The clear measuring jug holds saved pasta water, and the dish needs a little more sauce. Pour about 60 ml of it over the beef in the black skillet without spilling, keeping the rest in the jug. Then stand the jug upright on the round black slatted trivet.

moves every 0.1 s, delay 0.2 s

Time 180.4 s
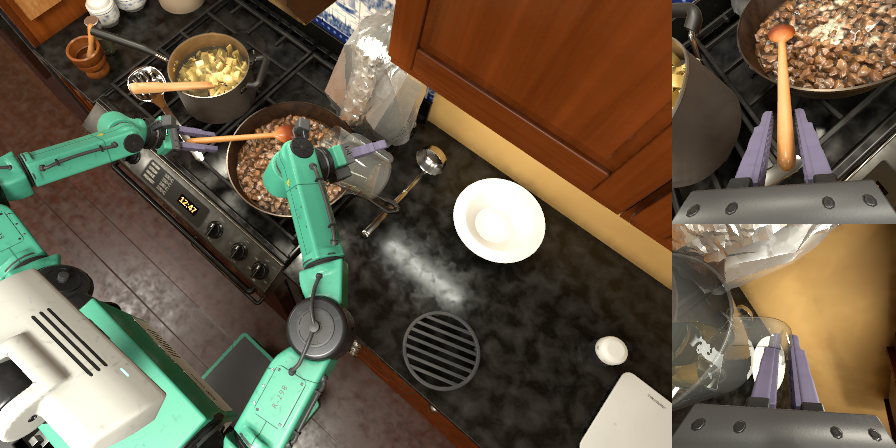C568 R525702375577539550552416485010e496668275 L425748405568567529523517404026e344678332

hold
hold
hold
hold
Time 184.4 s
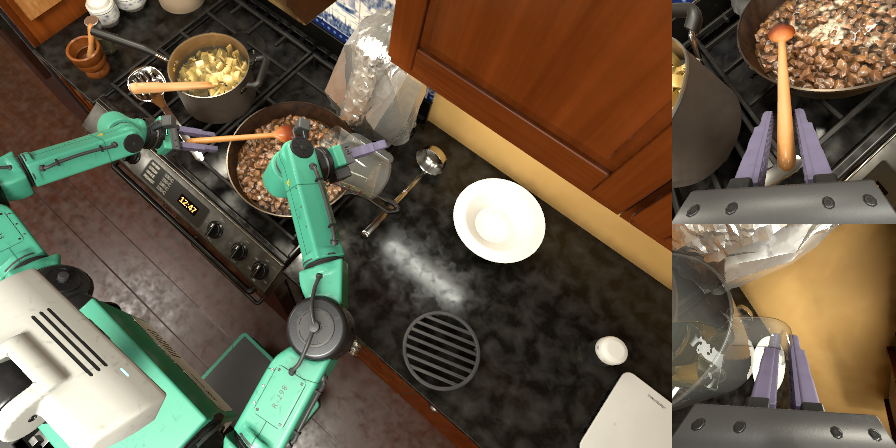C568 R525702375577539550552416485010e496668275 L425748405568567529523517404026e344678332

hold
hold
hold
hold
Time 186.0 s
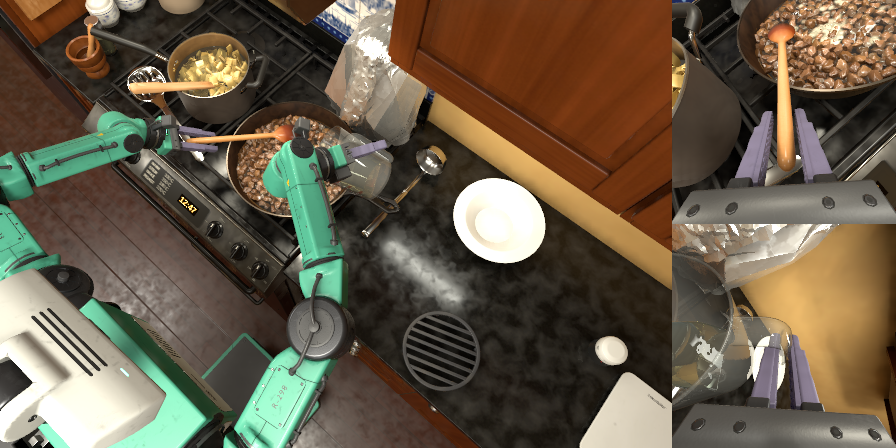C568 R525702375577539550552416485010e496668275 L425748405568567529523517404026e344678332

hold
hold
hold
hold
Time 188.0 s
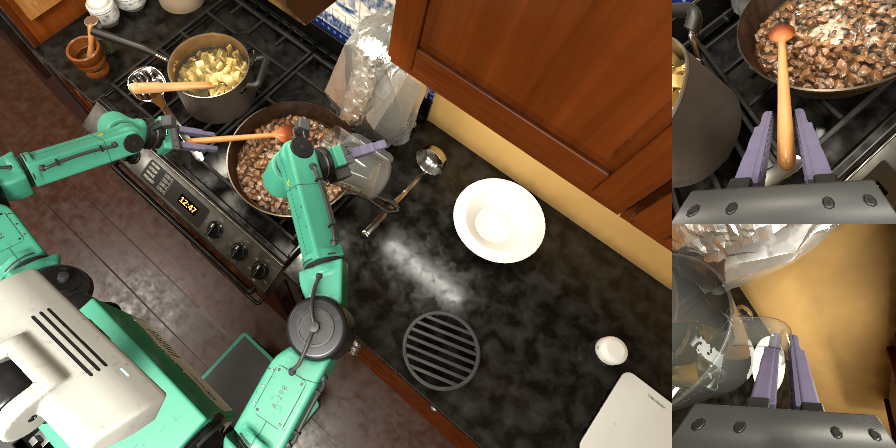C568 R525702375577539550552416485010e496668275 L425748405568567529523517404026e344678332

hold
hold
hold
hold
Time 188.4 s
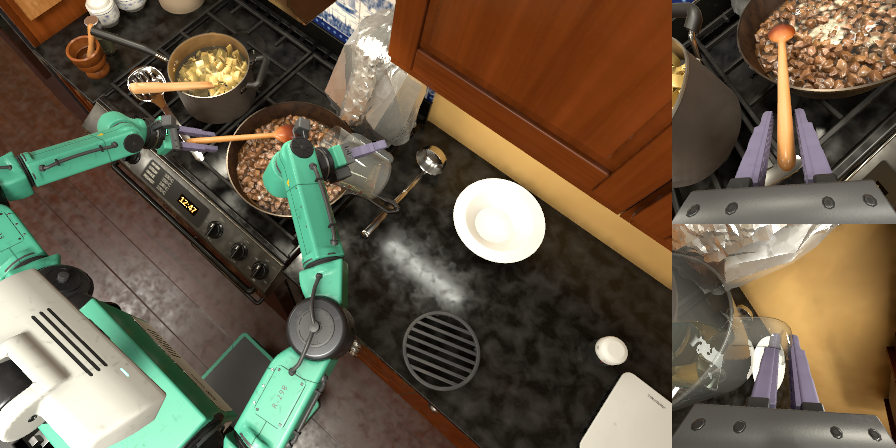C568 R525702375577539550552416485010e496668275 L425748405568567529523517404026e344678332

R506499489502501503500
R514499479503503507500
R523499467503505510500
R530500458504506513500
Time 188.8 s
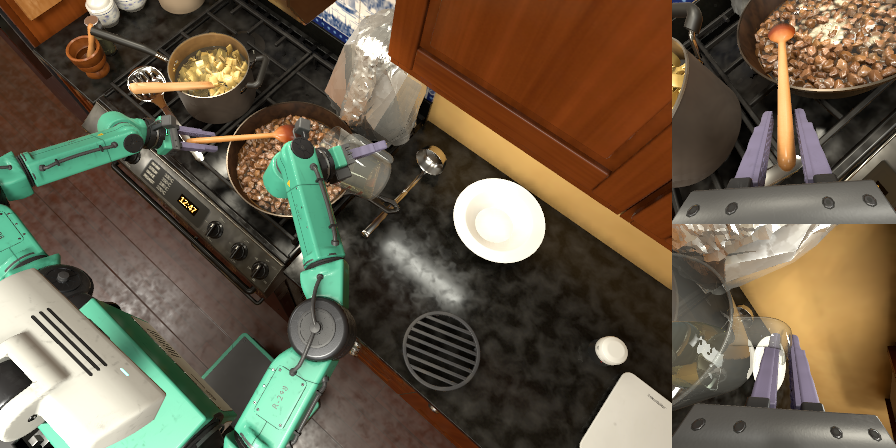C568 R527702373577541550554418483010e501668271 L424748406568567528523517404026e344678332

R531502453505507514500
R530504452505507514500
R528505453506508514500
R527507453506508514500
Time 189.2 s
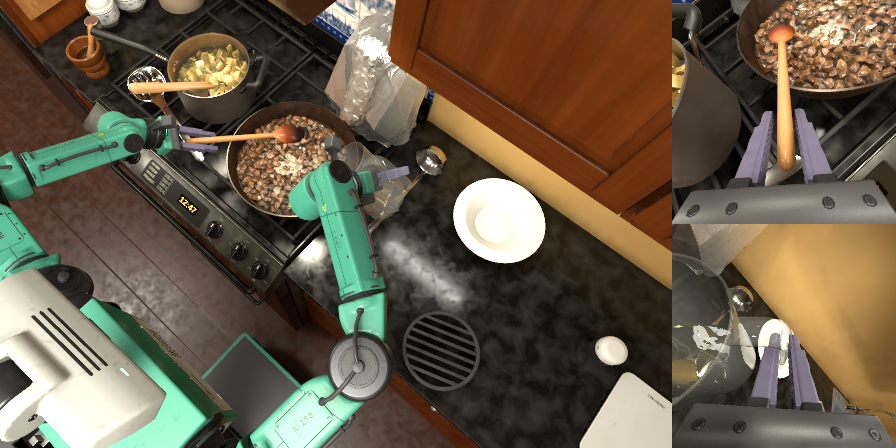C568 R539703356572552547567431474010e516667255 L425748405568567528523517404026e344678332

R526508452507508514500
R525509451507508514500
R524511450507508514500
R523513450508508514500
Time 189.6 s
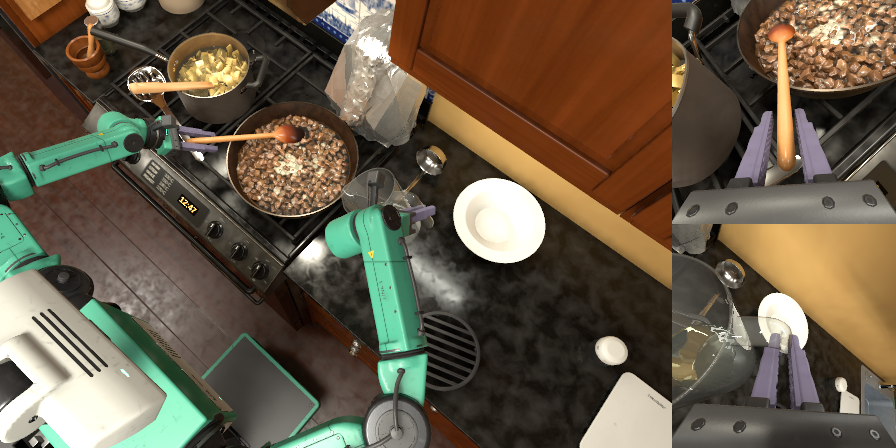C568 R550707336565561545576449460010e525670234 L425748405568567528523517404026e344678332

R521514451508508514500
R520515451508508513500
R519516451509509513500
R518517452509509512500
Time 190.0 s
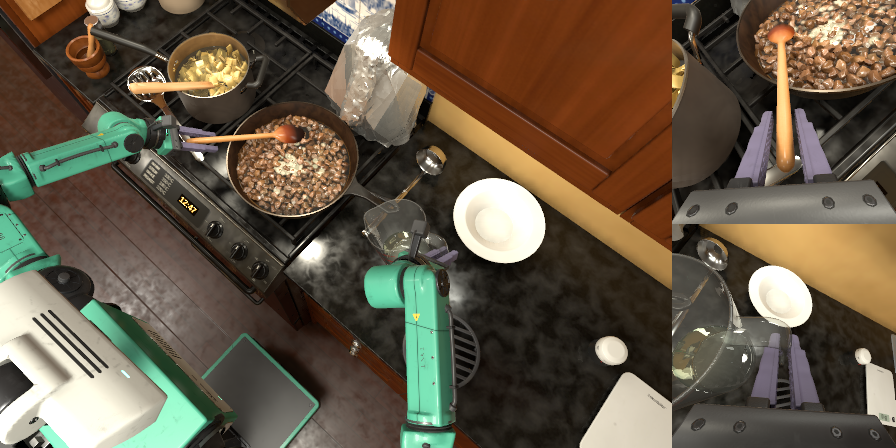C568 R560713315557569546579470447010e525676212 L425748405568567528523517404026e344678332

R518518452509508511500
R518520453508508510500
R517520453507509509500
R517520453507509507500
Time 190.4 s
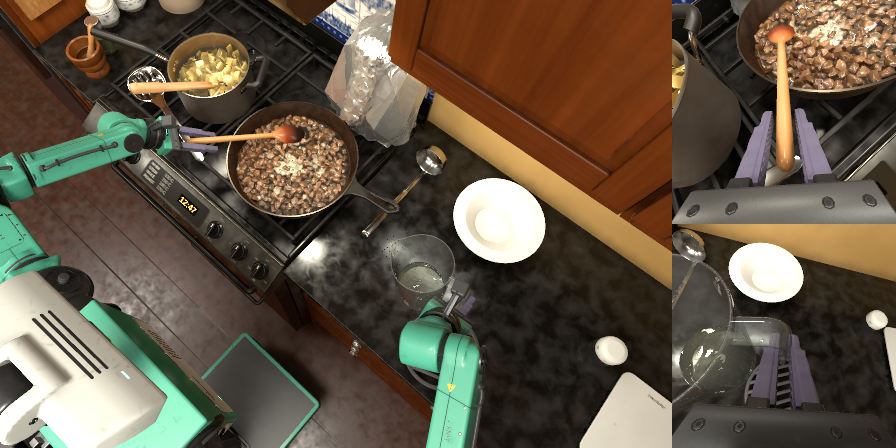C568 R568722294551571548575492434010e519679193 L425748405568567528523517404026e344678332

R518521453505508504500
R518523454502508502500
R515529460501507502500
R512535468500505501500
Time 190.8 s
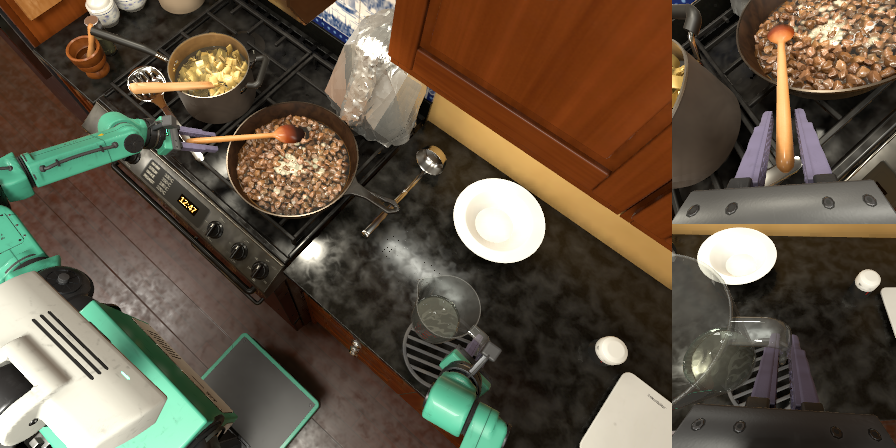C568 R576731274551572548566503425010e511680181 L425748405568567529523517404026e344678332

R507535481500503500500
R502530491
R499522497
R497513500
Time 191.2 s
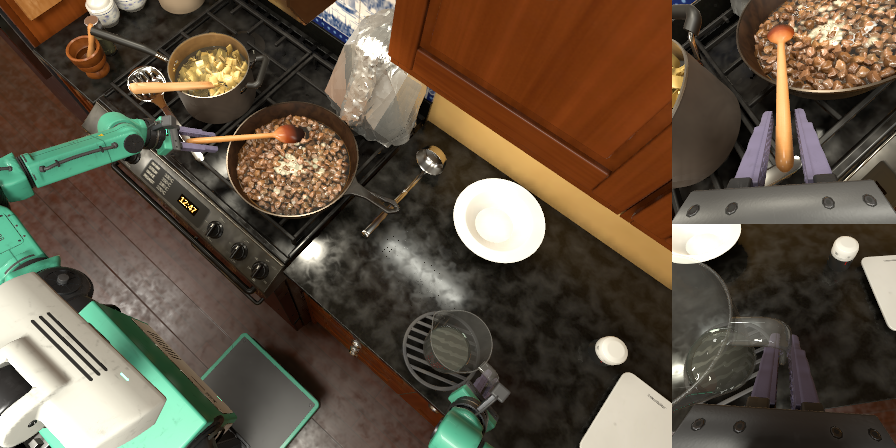C568 R581747263554572544561503421010e510680180 L425748405568568529523517404026e344678332

R497505499
hold
R498498499501500501500
hold
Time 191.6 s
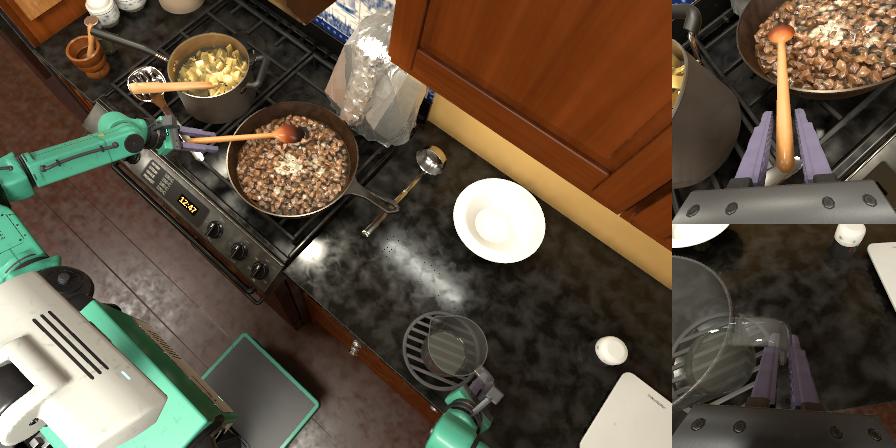C568 R581752263554572544561503421010e511680181 L425748405568568529523517404026e344678332

hold
hold
hold
R498498501
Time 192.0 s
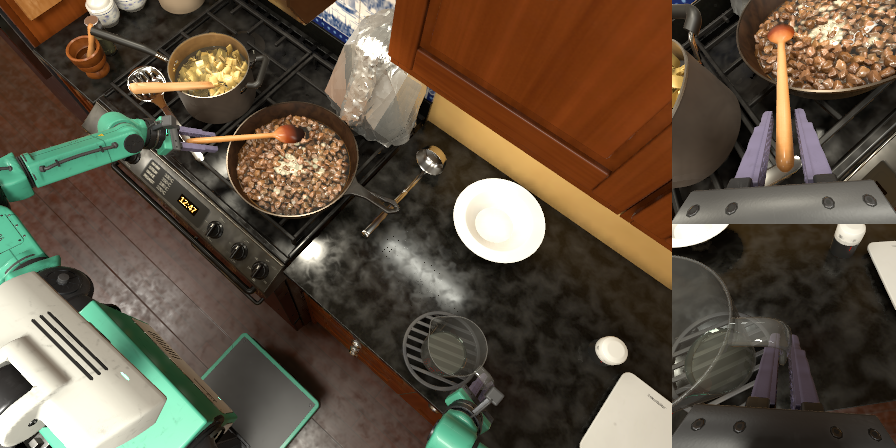C568 R581752262553572544561504421010e511680181 L425748405568568529523517404026e344678332

R497498502
R497498502
hold
hold
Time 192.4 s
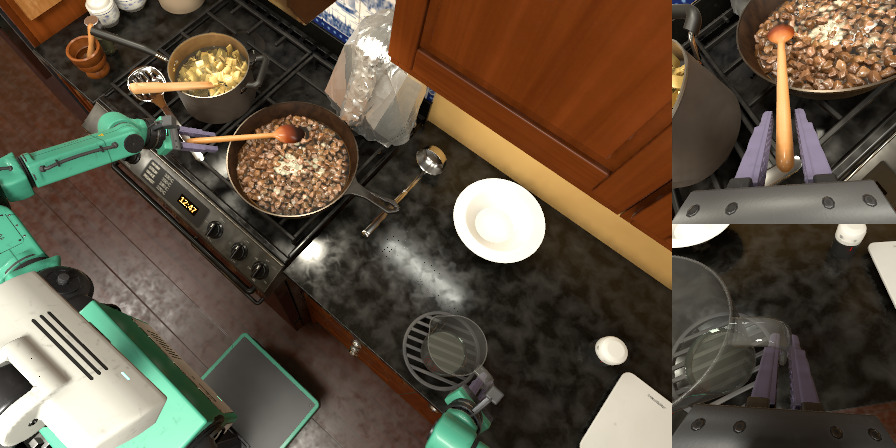C568 R581752263553572544561504421010e511681182 L425748405568568529523517404026e344678332

R498498500
hold
hold
hold
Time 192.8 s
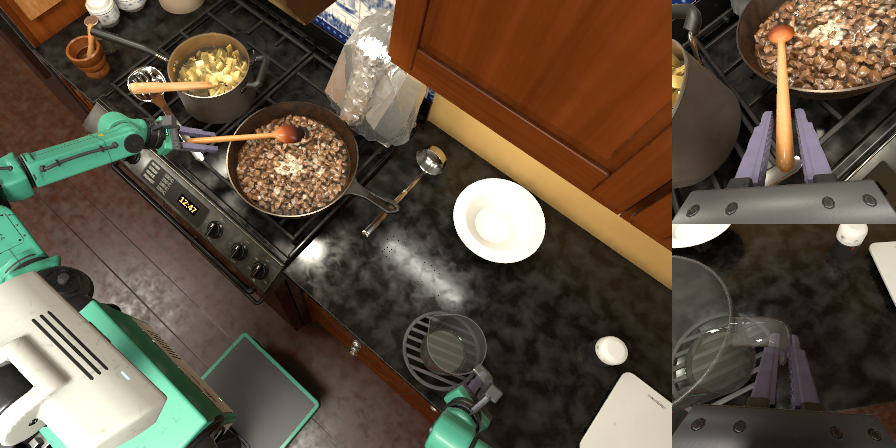C568 R581752263553572544561504421010e511681182 L425748405568568529523517404026e344678332

hold
hold
hold
hold
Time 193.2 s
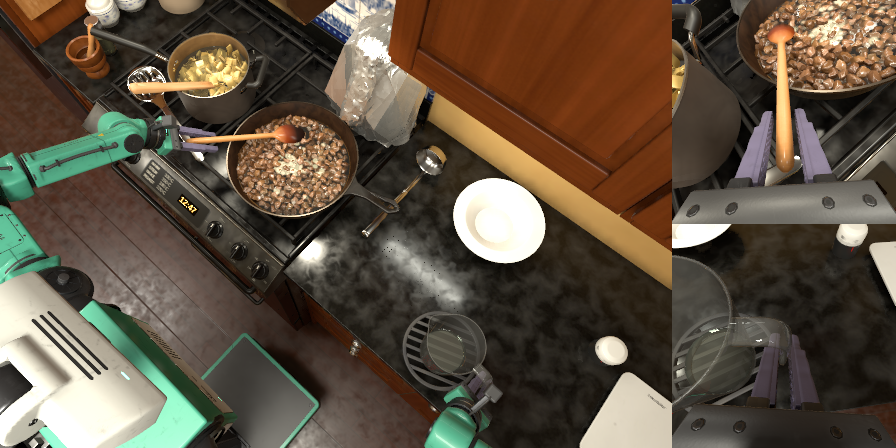C568 R581752263553572544561504421010e511681182 L425748405568568529523517404026e344678332

hold
hold
hold
R499499500501500500528 L499499499500500500508
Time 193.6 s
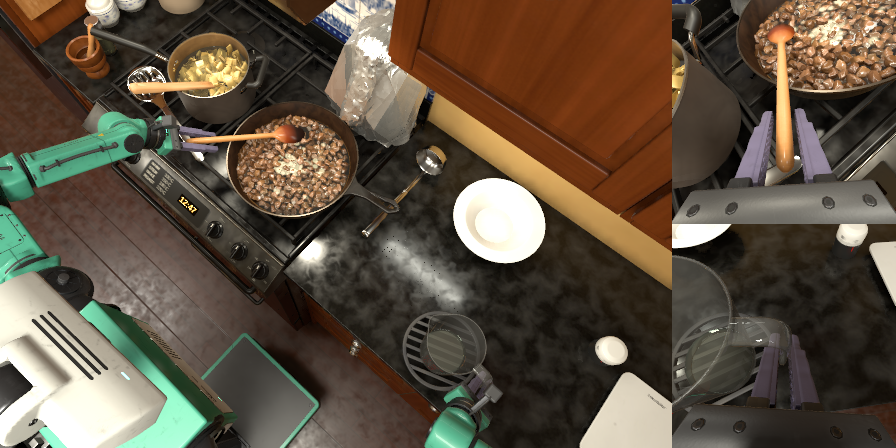C568 R581752263553572544561504421010e511681182 L425748405568568529523517404026e344678332

hold
R498499499
hold
R496497497 L497495499
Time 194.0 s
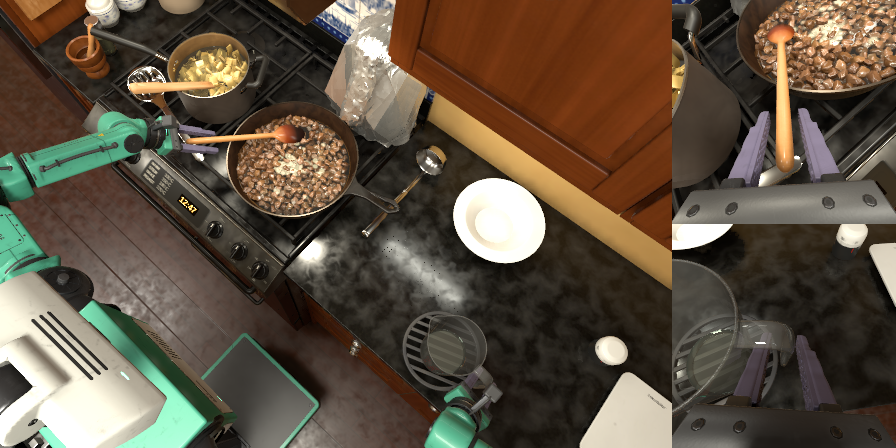C568 R581752264553572545561504421038e511681182 L425748405568568529523517404034e344678332

R492490493 L494486497
R486480487 L489475495
R479471482 L484463492
R474465478500500500506 L481455490500500500514
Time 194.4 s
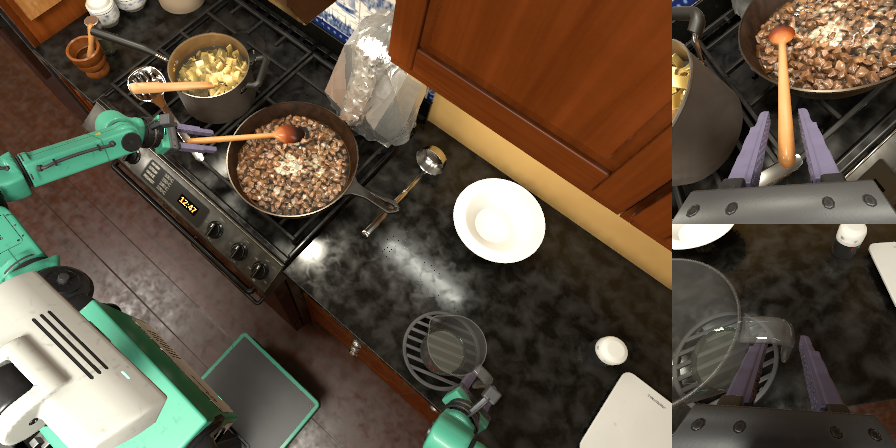C568 R579749262553572545561504421038e508679178 L423744405568568529523517404034e342675329

R473462477 L480453490
R475463479500500500530 L481455491500501500534
R478466482e469495484 L483458493
R482472485500500501508e473499487 L486465494499501500505
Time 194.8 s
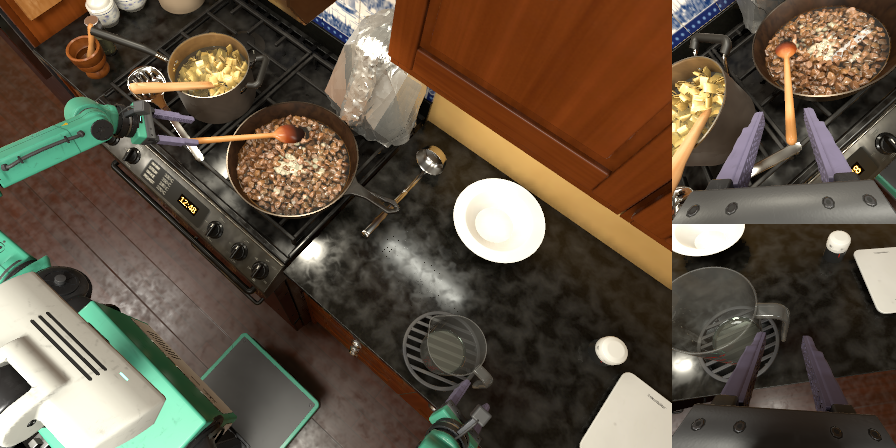C568 R568734253554571545561504421058e494674167 L415725401568568529523518404062e337667320

R487480489 L490475495
R492487494 L494484497
hold
L500498500500500500500
